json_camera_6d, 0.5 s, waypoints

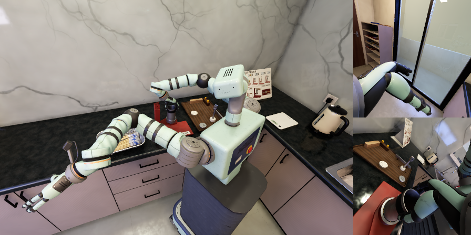R -35 -58 1150, -5 77 64, 99 -5 13, 51, tips 14 6 104, 18 71 105, 3 70 105. L -417 225 515, -83 29 48, 22 -62 75, 81, tips 13 10 103, 18 -89 104, 3 -90 105. Base. Camera 918, 5 -77 -64
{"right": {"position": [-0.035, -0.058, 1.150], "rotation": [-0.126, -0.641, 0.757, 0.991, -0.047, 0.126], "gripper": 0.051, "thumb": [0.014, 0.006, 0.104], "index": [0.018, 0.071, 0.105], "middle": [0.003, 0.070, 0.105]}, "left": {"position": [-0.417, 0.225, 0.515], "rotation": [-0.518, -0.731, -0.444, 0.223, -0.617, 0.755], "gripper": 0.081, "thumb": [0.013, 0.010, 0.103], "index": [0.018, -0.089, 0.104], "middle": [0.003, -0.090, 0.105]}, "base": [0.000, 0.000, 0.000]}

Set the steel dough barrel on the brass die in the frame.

{"right": {"position": [-0.035, -0.058, 1.149], "rotation": [0.794, -0.362, 0.489, 0.606, 0.534, -0.589], "gripper": 0.036, "thumb": [0.014, 0.024, 0.103], "index": [0.017, 0.057, 0.104], "middle": [0.003, 0.062, 0.104]}, "left": {"position": [-0.417, 0.226, 0.514], "rotation": [-0.519, -0.730, -0.444, 0.223, -0.617, 0.754], "gripper": 0.081, "thumb": [0.013, 0.010, 0.103], "index": [0.018, -0.089, 0.104], "middle": [0.003, -0.089, 0.105]}, "base": [0.000, 0.000, 0.000]}
